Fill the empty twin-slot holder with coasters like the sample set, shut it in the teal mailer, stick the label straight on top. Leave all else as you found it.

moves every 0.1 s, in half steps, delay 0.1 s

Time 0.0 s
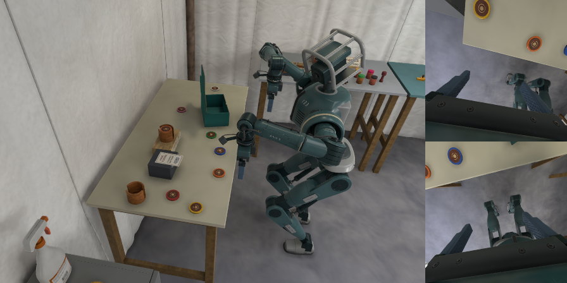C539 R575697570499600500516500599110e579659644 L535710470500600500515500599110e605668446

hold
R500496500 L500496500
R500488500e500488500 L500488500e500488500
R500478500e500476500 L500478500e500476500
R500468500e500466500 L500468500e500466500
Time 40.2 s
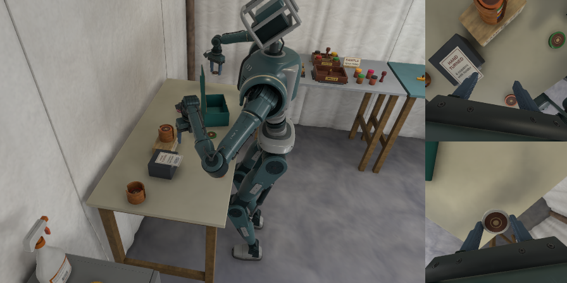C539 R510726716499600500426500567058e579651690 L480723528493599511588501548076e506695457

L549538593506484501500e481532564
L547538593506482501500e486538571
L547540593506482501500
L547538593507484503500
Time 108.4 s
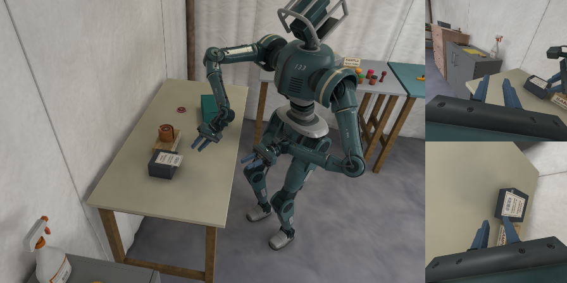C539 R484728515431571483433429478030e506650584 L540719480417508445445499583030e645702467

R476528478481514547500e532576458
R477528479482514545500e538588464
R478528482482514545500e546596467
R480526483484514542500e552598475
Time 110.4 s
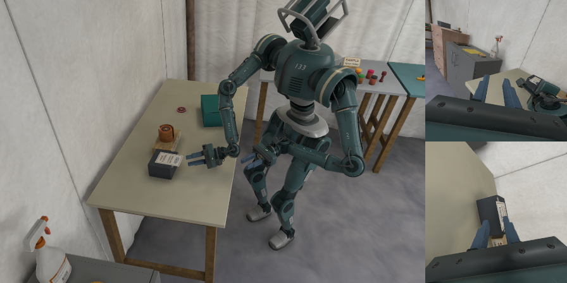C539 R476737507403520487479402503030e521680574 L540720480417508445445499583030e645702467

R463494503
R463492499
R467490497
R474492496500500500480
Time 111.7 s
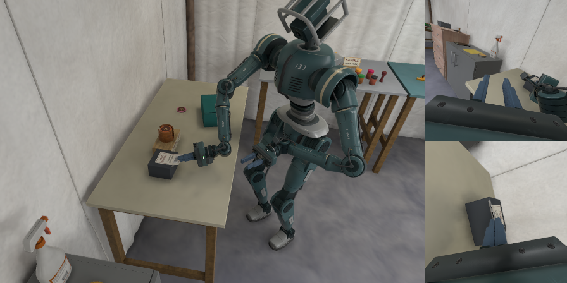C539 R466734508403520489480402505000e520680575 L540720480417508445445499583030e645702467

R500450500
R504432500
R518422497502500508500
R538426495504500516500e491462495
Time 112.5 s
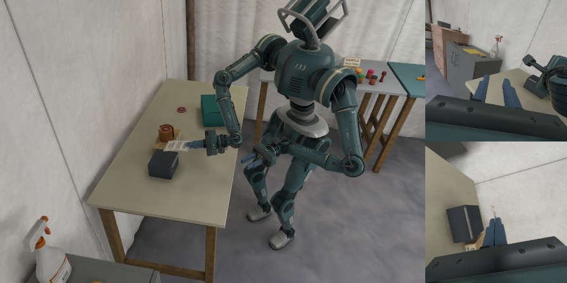C539 R480712506401503488497400501000e517669573 L540720480417508445445499583030e645703467

R514492499
hold
hold
hold
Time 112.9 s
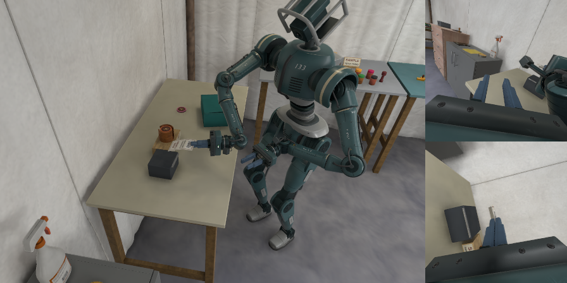C539 R482711506401500488500400501000e518669572 L540720480417508445445499583030e645703467

hold
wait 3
B499499498
B497495494
B493491487
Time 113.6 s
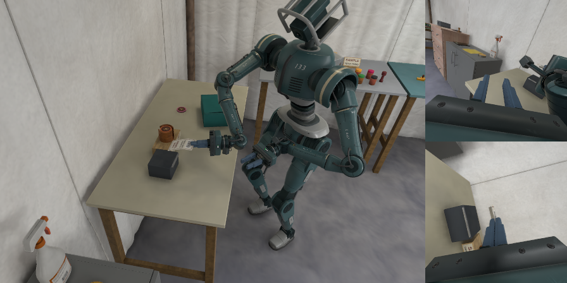C539 R481711507401500489500400500000e518669574 L539720482416508446445499584030e644703468

B489486480
R501500503 B486481473
B483477468
B480474463
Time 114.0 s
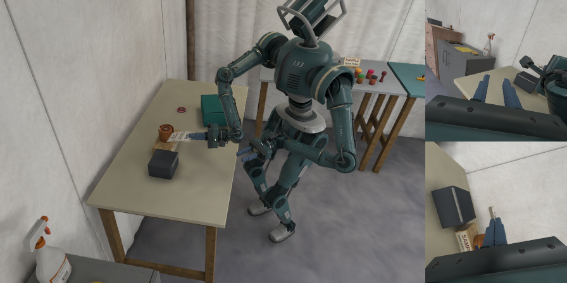C539 R477711527400500497500400500000e519669590 L533720497413508452452499588030e637703476

B478471458
B475468454
B473466450
B472465448
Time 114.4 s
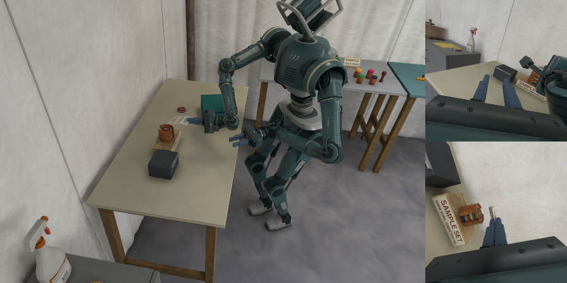C539 R474711563400500510500400500000e524669620 L526720526407508464464499593030e625703490

B472464447
B471464447
B471464447
B472465449
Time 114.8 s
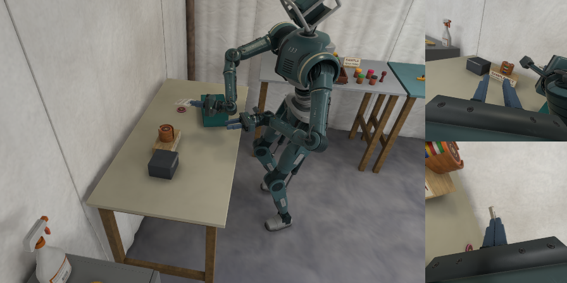C539 R477711605403500526500400500000e535669653 L522720560402508479479499598030e614703509

B474467451
B476469454
B478471458
B481474464
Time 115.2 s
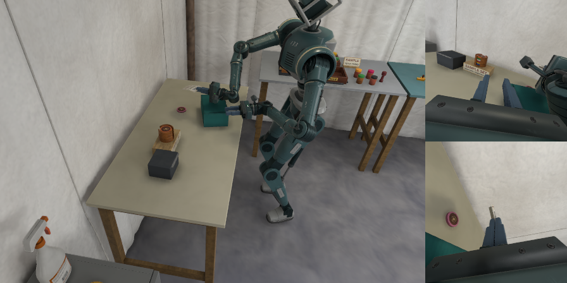C539 R485711641408500539500400500000e549669681 L523720590401507493493499600030e608703527

B484478469
B487483474
B490487481
B493492488
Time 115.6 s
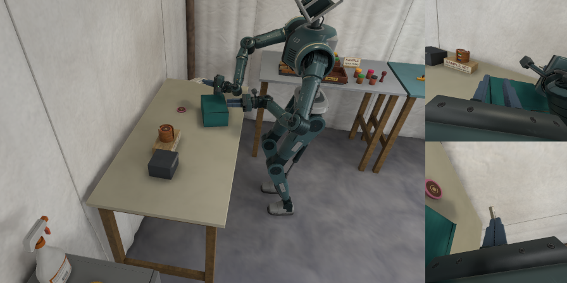C539 R491711661411500546501400500000e558669695 L525720607400507501501499600030e605703538

hold
hold
hold
hold
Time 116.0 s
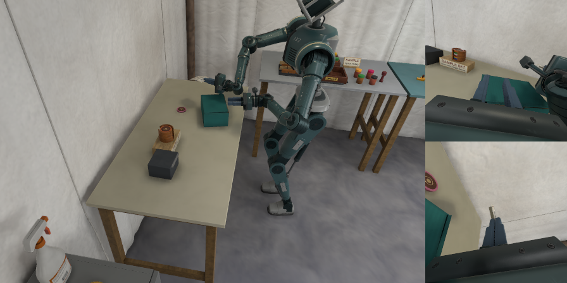C539 R492711662412500547500400500000e559669697 L526720609400508502502499600030e605703539

hold
hold
hold
R500488500
R504476496500496500500 L500500500500500500470
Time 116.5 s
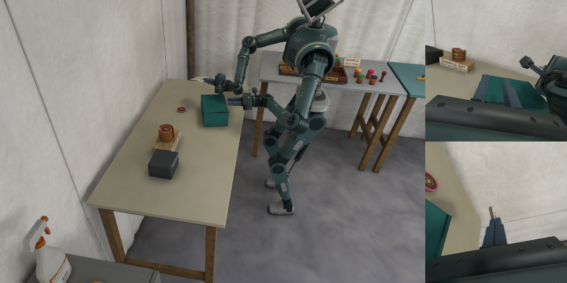C539 R492711662412500547500400500000e559669697 L526720609400508502502499600030e605703539

R517476479500482500500 L496500504496504496500
R532486462500468500500 L489500509489512489500
R541506451500458500500 L479498513481520479500
R547524445500454500500 L473498518474526474500
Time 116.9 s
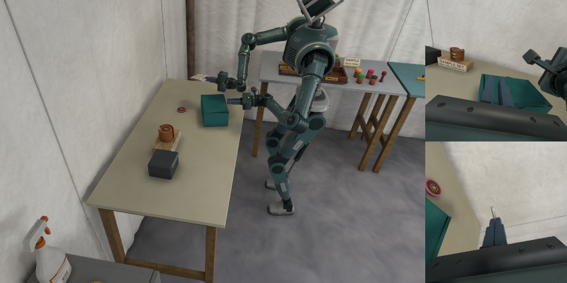C539 R497707657405500532500400500000e558664702 L524720610401514507507504600001e602699536

R548534443500452500500e501508520 L471498522470532470500
R548532443500452500500e506524528 L473500522468532468500
R541526453500460500500e508530530 L479498517474528474500
R532520464500470500500e508528526 L485500513481522479500
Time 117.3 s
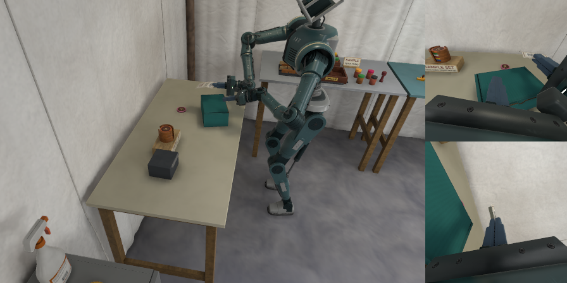C539 R507713645400500497500400500000e559668707 L518719614410538522531520593000e593689533

R526516470500476500500e508524524 L487502509485516483500
R526516470500476500500e510526523 L487500509485516483500
R526516472500476500500e509524521 L487500509483516483500
R524514474500478500500e507516516 L487502509483516483500
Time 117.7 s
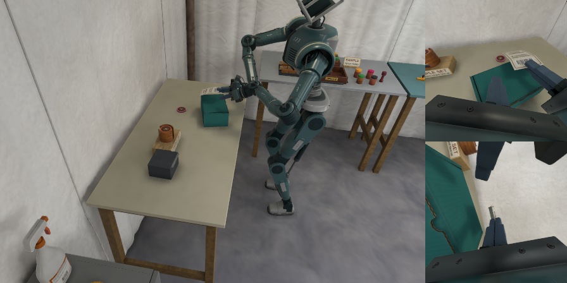C539 R513717638402500479500400500000e561674712 L515719616419552528545525585000e587683532

R524514474500478500500e507514516 L487502509485516485500
R524514474500478500500e509518517 L485500509483518483500
R521514479500482500500e509518515 L481500509477522477500
R517510483500484500500e507514512 L477500512470528470500
